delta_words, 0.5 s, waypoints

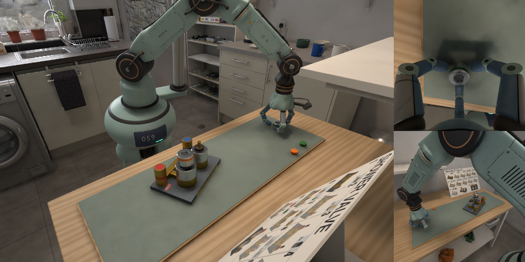R 308 452 775, 0 100 1, -91 0 -42, 46, tips 0 -31 133, 27 15 133, -26 15 133. Base. Camera 469, -1 51 86, 100 2 0

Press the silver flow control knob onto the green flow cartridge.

R right 0 close 28t500508500i491495500m507495500 B500500500
